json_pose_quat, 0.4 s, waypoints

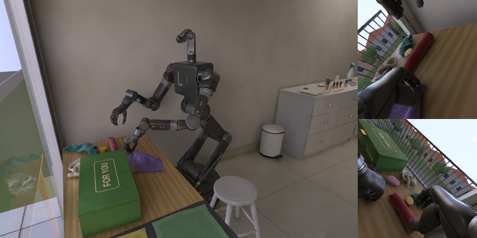R 557 -107 873, 17 5 -98, 94 29 18, 45, tips 15 17 124, 21 77 125, 4 77 126, -13 78 122, -27 79 110. L 544 44 722, 0 0 -100, -79 61 0, 0, tips 18 -46 121, 22 -61 126, 4 -59 125, -13 -54 122, -28 -56 109. Base. Camera 1001 1274 1419, -53 -77 -35, -82 57 -1
{"right": {"position": [0.557, -0.107, 0.873], "rotation": [0.055, 0.590, 0.802, 0.071], "gripper": 0.045, "thumb": [0.015, 0.017, 0.124], "index": [0.021, 0.077, 0.125], "middle": [0.004, 0.077, 0.126], "ring": [-0.013, 0.078, 0.122], "little": [-0.027, 0.079, 0.110]}, "left": {"position": [0.544, 0.044, 0.722], "rotation": [0.000, -0.443, 0.897, 0.002], "gripper": 0.000, "thumb": [0.018, -0.046, 0.121], "index": [0.022, -0.061, 0.126], "middle": [0.004, -0.059, 0.125], "ring": [-0.013, -0.054, 0.122], "little": [-0.028, -0.056, 0.109]}, "base": [0.000, 0.000, 0.000]}

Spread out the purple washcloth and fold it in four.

{"right": {"position": [0.557, -0.108, 0.873], "gripper": 0.046, "thumb": [0.015, 0.016, 0.124], "index": [0.021, 0.078, 0.125], "ring": [-0.013, 0.077, 0.122]}, "left": {"position": [0.543, 0.041, 0.721], "gripper": 0.013, "thumb": [0.015, -0.032, 0.125], "index": [0.021, -0.061, 0.125], "middle": [0.004, -0.062, 0.125], "ring": [-0.013, -0.062, 0.122], "little": [-0.028, -0.063, 0.109]}}
